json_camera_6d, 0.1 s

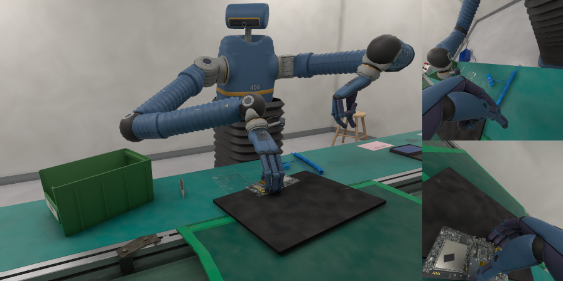R 169 120 771, 6 98 21, 14 19 -97, 84, tips 15 -9 141, 23 90 143, 6 91 142, -10 92 137. L 451 -55 865, 18 95 24, 97 -13 -22, 0, tips 17 -30 144, 15 -56 142, 6 -32 79, -9 -32 71. Camera 358, -5 -96 -28
{"right": {"position": [0.169, 0.120, 0.771], "rotation": [0.988, -0.091, 0.127, 0.143, 0.195, -0.970], "gripper": 0.084, "thumb": [0.015, -0.009, 0.141], "index": [0.023, 0.090, 0.143], "middle": [0.006, 0.091, 0.142], "ring": [-0.010, 0.092, 0.137]}, "left": {"position": [0.451, -0.055, 0.865], "rotation": [0.175, -0.275, 0.945, 0.967, -0.130, -0.217], "gripper": 0.000, "thumb": [0.017, -0.030, 0.144], "index": [0.015, -0.056, 0.142], "middle": [0.006, -0.032, 0.079], "ring": [-0.009, -0.032, 0.071]}}

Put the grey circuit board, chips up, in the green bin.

{"right": {"position": [0.171, 0.121, 0.771], "rotation": [0.994, -0.078, 0.078, 0.092, 0.208, -0.974], "gripper": 0.085, "thumb": [0.015, -0.008, 0.141], "index": [0.023, 0.090, 0.143], "middle": [0.006, 0.091, 0.142], "ring": [-0.010, 0.092, 0.137]}, "left": {"position": [0.451, -0.055, 0.864], "rotation": [0.175, -0.276, 0.945, 0.967, -0.130, -0.217], "gripper": 0.002, "thumb": [0.015, -0.026, 0.144], "index": [0.015, -0.056, 0.142], "middle": [0.006, -0.034, 0.080], "ring": [-0.009, -0.031, 0.070]}}
